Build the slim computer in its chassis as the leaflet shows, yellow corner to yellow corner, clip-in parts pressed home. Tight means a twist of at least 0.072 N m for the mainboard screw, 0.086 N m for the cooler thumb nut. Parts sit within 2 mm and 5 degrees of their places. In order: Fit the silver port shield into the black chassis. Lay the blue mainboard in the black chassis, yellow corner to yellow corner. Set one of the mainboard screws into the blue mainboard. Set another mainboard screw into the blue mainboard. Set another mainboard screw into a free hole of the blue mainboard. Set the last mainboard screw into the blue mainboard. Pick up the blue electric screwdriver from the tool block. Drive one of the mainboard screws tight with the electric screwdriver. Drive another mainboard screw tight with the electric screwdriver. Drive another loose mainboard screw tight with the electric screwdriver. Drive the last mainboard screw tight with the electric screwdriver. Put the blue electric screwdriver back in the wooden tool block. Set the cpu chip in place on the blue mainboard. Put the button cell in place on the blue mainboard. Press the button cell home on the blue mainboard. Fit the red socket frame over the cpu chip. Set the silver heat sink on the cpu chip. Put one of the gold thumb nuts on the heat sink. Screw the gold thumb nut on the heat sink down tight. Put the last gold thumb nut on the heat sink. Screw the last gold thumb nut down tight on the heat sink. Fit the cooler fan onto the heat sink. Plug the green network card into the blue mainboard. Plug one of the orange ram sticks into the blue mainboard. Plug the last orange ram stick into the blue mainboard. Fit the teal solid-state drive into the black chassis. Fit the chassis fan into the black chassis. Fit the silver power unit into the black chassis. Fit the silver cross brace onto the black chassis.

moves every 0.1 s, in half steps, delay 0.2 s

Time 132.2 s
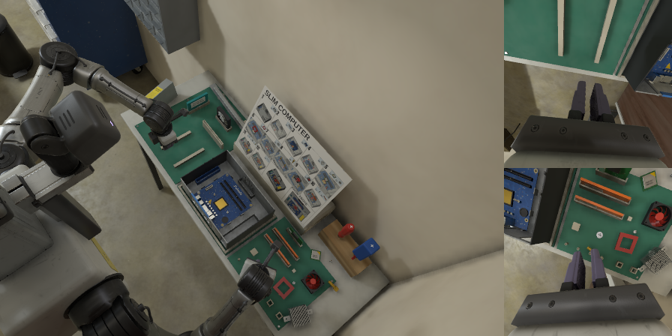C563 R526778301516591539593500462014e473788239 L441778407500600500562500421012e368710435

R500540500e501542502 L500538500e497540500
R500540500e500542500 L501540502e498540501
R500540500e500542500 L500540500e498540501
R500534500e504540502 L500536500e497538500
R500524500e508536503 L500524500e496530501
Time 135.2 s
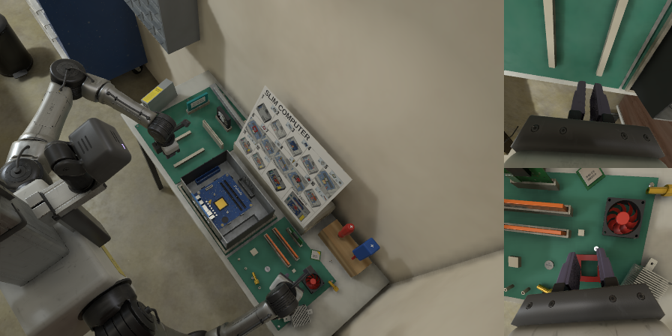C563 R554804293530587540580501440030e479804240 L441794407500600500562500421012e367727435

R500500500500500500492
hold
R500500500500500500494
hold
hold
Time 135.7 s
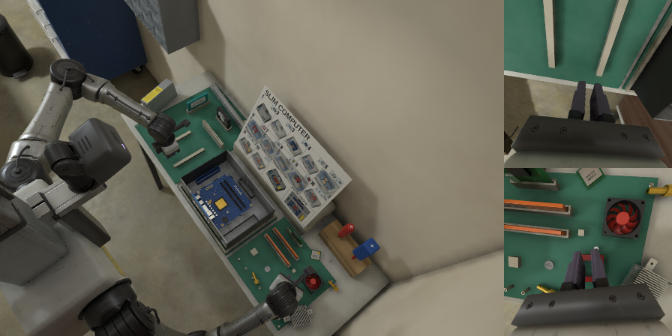C563 R554804293530587540580501440014e479804240 L441794407500600500562500421012e367727435

hold
R505502509
R517504522
R523508530499500498504
R519516525499500498504e501504541
R510520515500500500504e489508542
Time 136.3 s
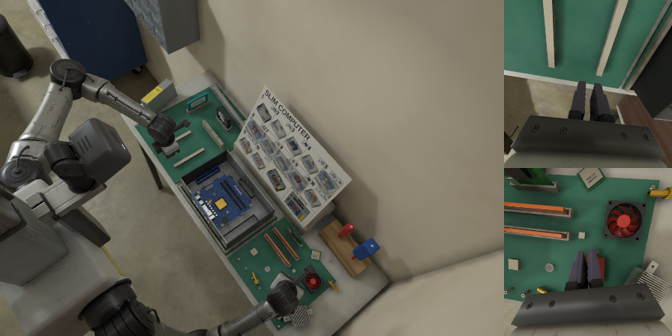C563 R556804295530587540580501440006e480804242 L441794407500600500562500421012e367727435

R501522507500500500504
R501518502
R502514499
R502508499
hold
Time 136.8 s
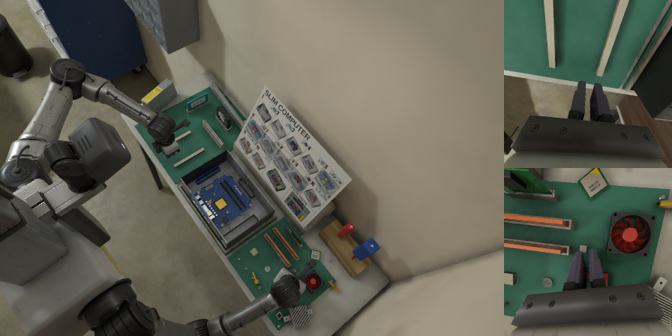C563 R558808299530587540580500440009e479805248 L441794408500600500562500421012e367727435

R500502500501500502503
R500502500501500502503
R500502500500500500503
R500502500500500500503
R500502500500500500503
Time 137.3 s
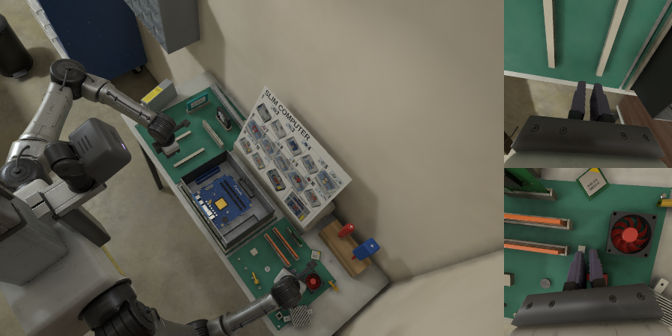C563 R559809299530587540580500440009e479805248 L441794407500600500562500421012e367727435

R499502498500502500495
hold
hold
hold
hold
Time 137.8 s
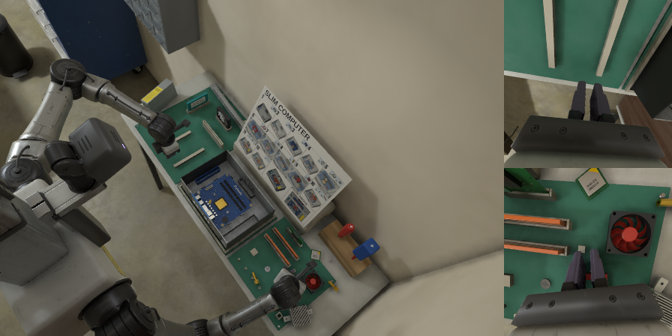C563 R559809299531587540579500439012e478805248 L441794407500600500562500421012e367727435

hold
hold
R503502497
R507502496
R512502492
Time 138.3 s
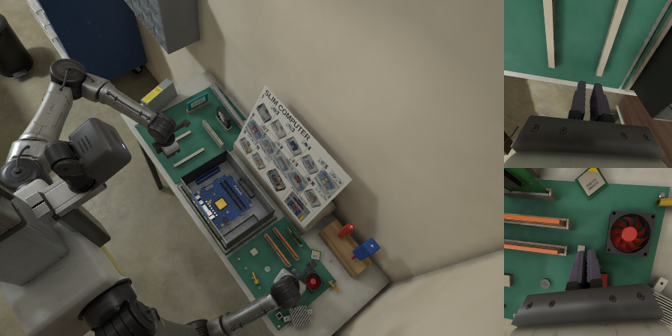C563 R559809299531587540579500439004e478805248 L441794407500600500562500421012e367727435

R511504491
R511504491
R509504492
R511504491
R511504491500498500500
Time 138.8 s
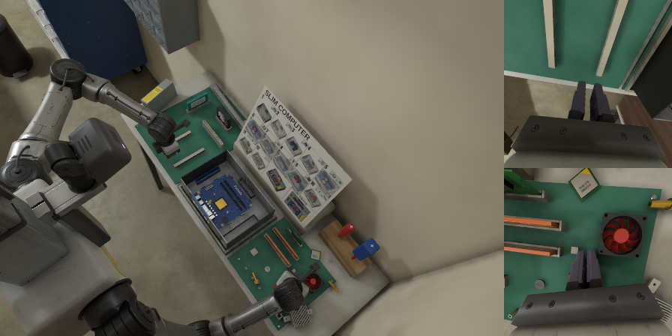C563 R561809297531587540579500439004e480804248 L441794407500600500562500421012e367727435

hold
R503504497
hold
hold
R500478500
R505452503500502500526
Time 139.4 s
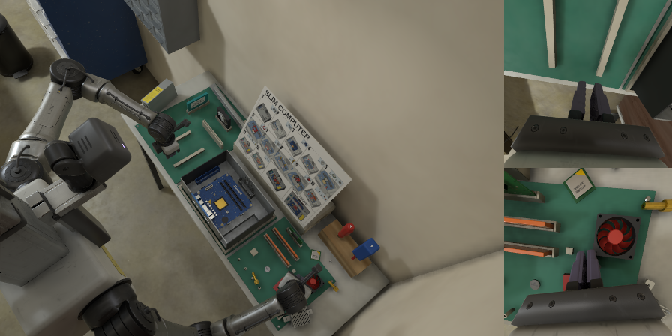C563 R563809296530587540580500440004e481804247 L441794407500600500562500421012e367727435

R530436519506508495500e537484521
R556440536511516488500e536484554
R580462552517524483500e520488602
R591486562520528480500e505488634
R586512563518526481500e497484625
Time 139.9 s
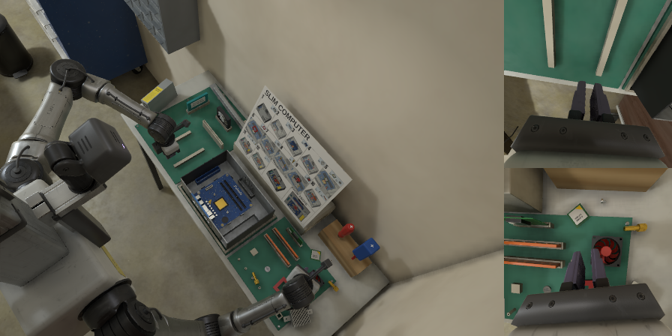C563 R571797300538583541575499434019e487801253 L441794407500600500562500421012e367727435

R574530552517522483500e493480602
R546544529509514489500e487490559
R516550510
R500536500
hold
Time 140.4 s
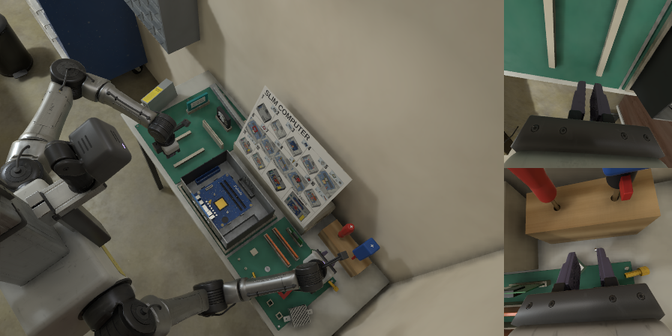C563 R588802312555571544562500422030e487797279 L441794408500600500562500421012e367727435

hold
hold
hold
hold
hold
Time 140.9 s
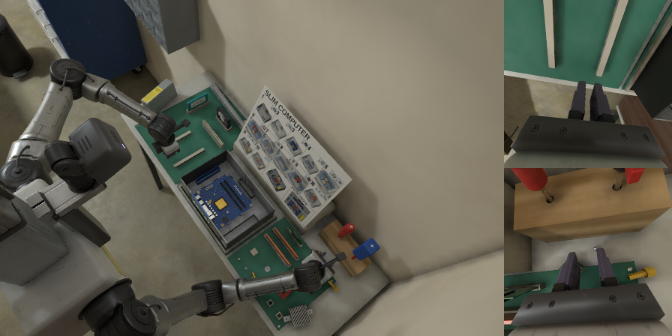C563 R588806313556571543562500421030e486798280 L441794407500600500562500421012e367727435

hold
R516502500506502495492
R528504499509502489500
R533506501508502488500
R531506502508502491500
R522510504505502493493
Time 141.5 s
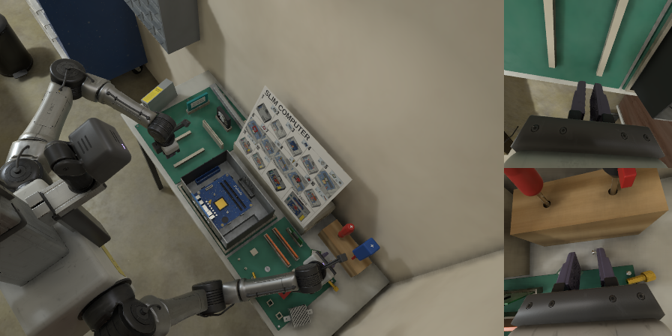C563 R591806313558568545561500421030e486798279 L441794407500600500562500421012e367727435

R515512505
R508512506502500499500
R505510503
R504506502
R503506503
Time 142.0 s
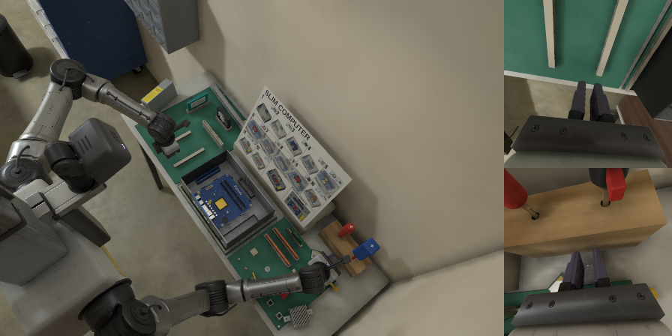C563 R596809314562563547560500420018e489796280 L441794407500600500562500421012e367727435

hold
hold
hold
hold
hold
hold
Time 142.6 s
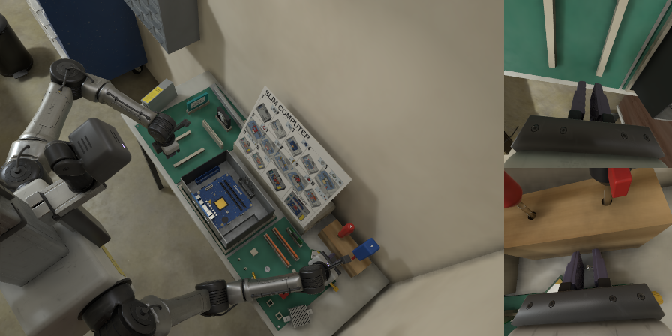C563 R597810314562563547560500420018e489796280 L441794407500600500562500421012e367727435

R500500500500500500497
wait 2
R500500500500500500497
R500500500500500500497
R500500500500500500497
R500500500500500500497
hold
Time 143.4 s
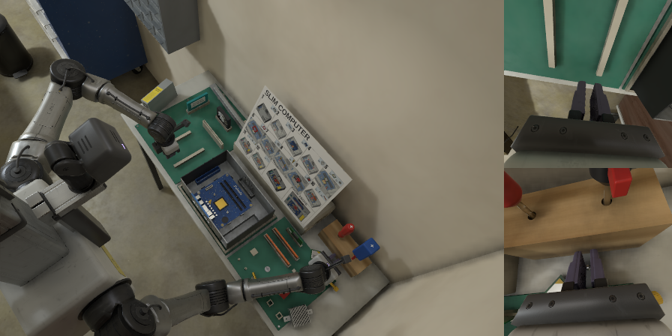C563 R597810314562563547560500420012e489796280 L441794407500600500562500421012e367727435

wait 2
R491482492498498501500
R483466486496492501500
R478470484484474506500
R480486486475456511500
R483496486471444512500
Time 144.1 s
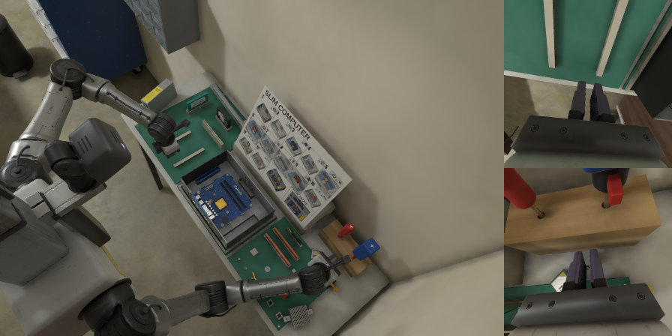C563 R594806312560564548564499423010e488797279 L441794407500600500562500421012e367727435

R484500488474436512500e556474446
R482502489479432513500
R481502487485432510500
R481500487492432509500
R482502489498436510500
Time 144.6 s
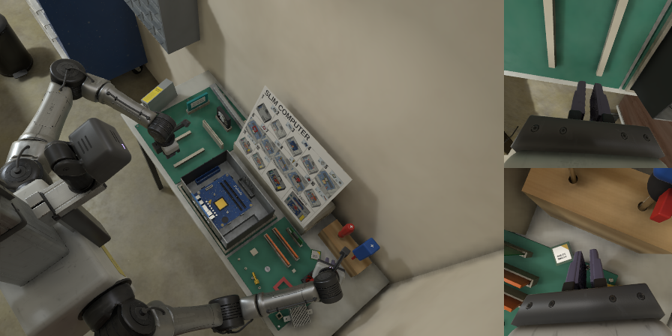C563 R590805309524580554594494467010e501792267 L441794407500600500562500421012e367727435

R488504492501450507500
R492510494501466504500
R495514497500484503500
R499516498
R500514500500500500500
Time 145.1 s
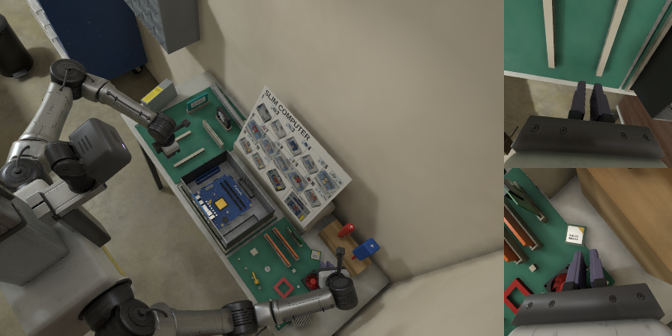C563 R586806307495582557599499510010e510784262 L441794407500600500562500421012e367727435

R500510500
hold
hold
hold
R500500500500500500507
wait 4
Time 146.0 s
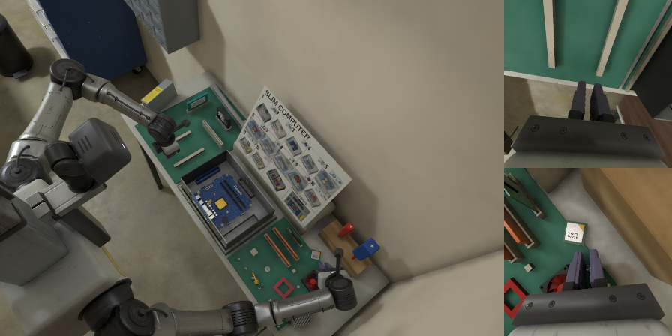C563 R586809307494582557599499512010e510784262 L441794407500600500562500421012e367727435

hold
R500486500
R500462500
R500444497494512502523
R498442494485534507500
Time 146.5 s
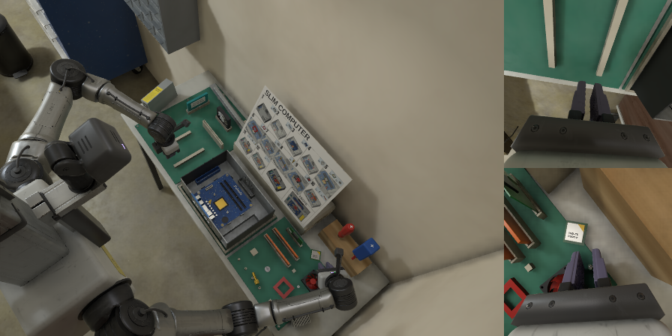C563 R586809307494582557599499512017e510784262 L441794407500600500562500421012e367727435

R495458491481554511500
R492482488479564510500
R492496488480570507500
R492502488483572504500
R492502488487572503500
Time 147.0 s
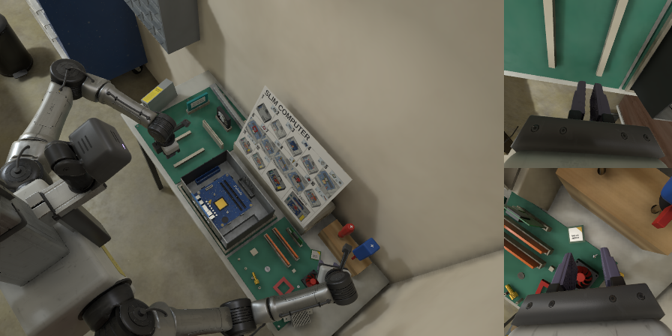C563 R585797305506588547597505478040e509785264 L441794407500600500562500421012e367727435

R494508487490572501500e468524518
R494518490493558498500e466522519
R496534493497534497500e467520526
R499536498499514498500e474514525
R500522500
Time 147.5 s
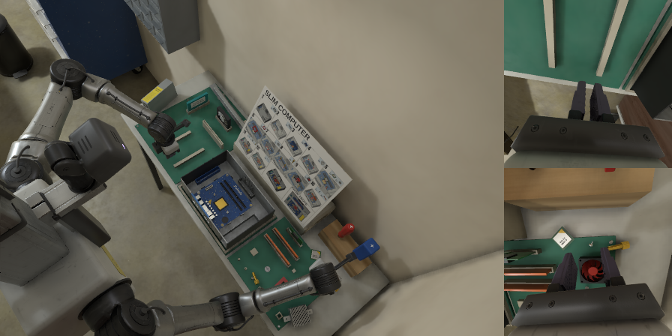C563 R584798302526593527569502428040e500791269 L441794407500600500562500421012e367727435

hold
hold
hold
hold
hold
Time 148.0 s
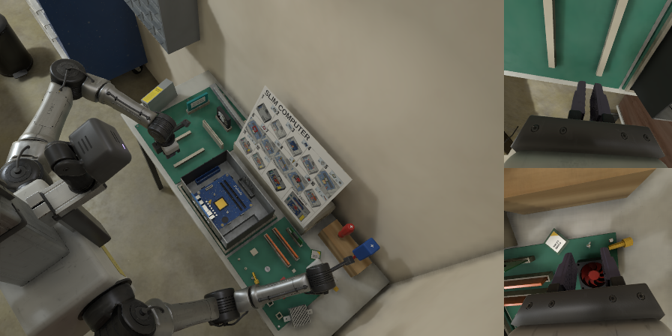C563 R583804301530593523561500421040e497793272 L441794407500600500562500421012e367727435

hold
R504498502497516508500e502488536
R507498505494534518500e506472571
R508498512491552526500e512456596
R508500512488560529500e517444596
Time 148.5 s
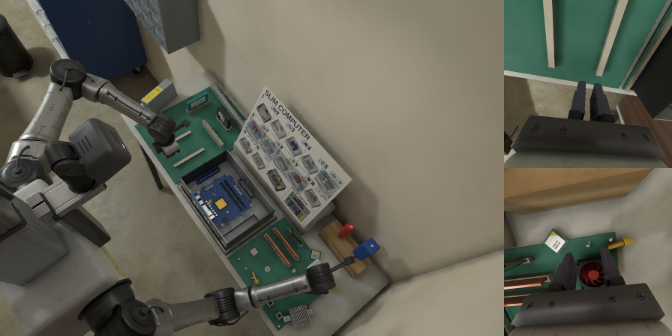C563 R583804301529593523561500421040e497793275 L441794407500600500562500421012e367727435

R508498509487554525500e518442582
R505498506489542518500e512446569
R503500503492524509500e505466546
hold
hold
